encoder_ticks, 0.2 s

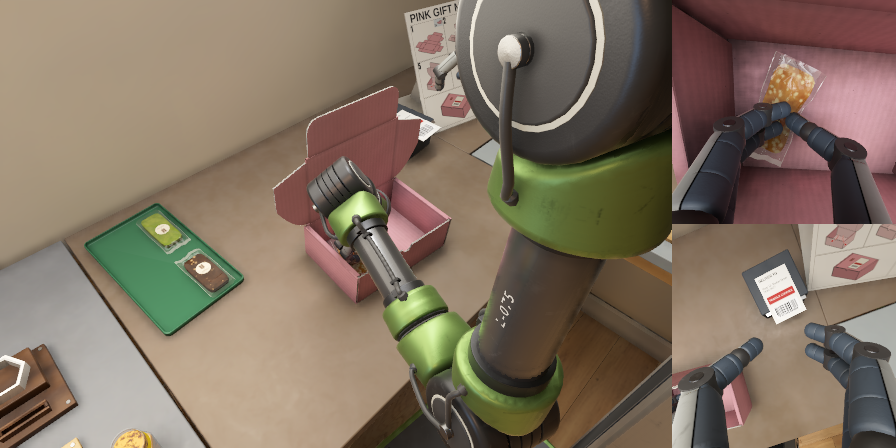R joints 11 3 132 42 -106 103, 506 -229 237, 41 -8 -91, -17 -98 0, 42, tips 0 -30 145, 12 29 146, -12 29 146. L joints -11 -13 114 38 -84 99, 409 92 29, 16 0 -99, 0 -100 0, 0, tips 0 10 144, 12 -2 145, -12 -8 145. Torso joints 675. Base. Camera -15 476 692, 55 -43 -72, -61 -79 1
2170,2083,3554,2526,843,3220,42,0,-30,145,12,29,146,-12,29,146,1921,1903,3340,2478,1088,3178,0,0,10,144,12,-2,145,-12,-8,145,675,0,0,2048

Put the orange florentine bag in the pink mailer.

2170,2082,3554,2526,843,3219,43,0,-30,145,12,29,147,-12,29,146,1923,1902,3326,2480,1099,3167,0,0,10,143,12,-1,145,-12,-7,145,675,0,0,2048
